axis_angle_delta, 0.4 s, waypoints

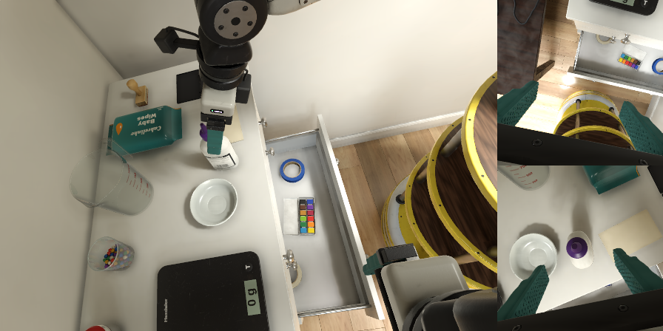R 813 -130 774, 33 -6 -94, -19 -98 0, 88. L 625 225 835, 0 0 -100, 0 -100 0, 110. Camera 707 181 1203, 12 -44 -89, -97 13 -20

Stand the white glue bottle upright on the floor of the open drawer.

right position: 2.7 -0.5 -7.6; rotation: -0.02 0.09 1.00 0.7
left position: 0.0 0.0 0.0
